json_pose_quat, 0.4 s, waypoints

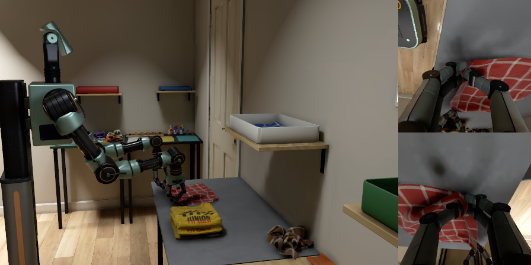R 568 -104 793, 9 25 -96, -99 14 -5, 0, tips 0 -6 144, 12 7 145, -12 5 146. L 568 113 793, 9 -25 -96, 99 15 5, 0, tips 0 3 142, 12 -4 146, -12 -2 145. Base. Camera 43 -1640 1413, 38 91 -18, 92 -39 1
{"right": {"position": [0.568, -0.104, 0.793], "rotation": [0.118, -0.653, 0.745, 0.067], "gripper": 0.000, "thumb": [0.000, -0.006, 0.144], "index": [0.012, 0.007, 0.145], "middle": [-0.012, 0.005, 0.146]}, "left": {"position": [0.568, 0.113, 0.793], "rotation": [0.118, 0.649, 0.748, -0.068], "gripper": 0.000, "thumb": [0.000, 0.003, 0.142], "index": [0.012, -0.004, 0.146], "middle": [-0.012, -0.002, 0.145]}, "base": [0.000, 0.000, 0.000]}

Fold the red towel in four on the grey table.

{"right": {"position": [0.560, -0.105, 0.793], "rotation": [0.123, -0.651, 0.745, 0.072], "gripper": 0.052, "thumb": [0.000, -0.035, 0.145], "index": [0.012, 0.034, 0.146], "middle": [-0.012, 0.034, 0.147]}, "left": {"position": [0.560, 0.115, 0.793], "rotation": [0.121, 0.649, 0.748, -0.068], "gripper": 0.053, "thumb": [0.000, 0.035, 0.146], "index": [0.012, -0.034, 0.146], "middle": [-0.012, -0.035, 0.146]}}
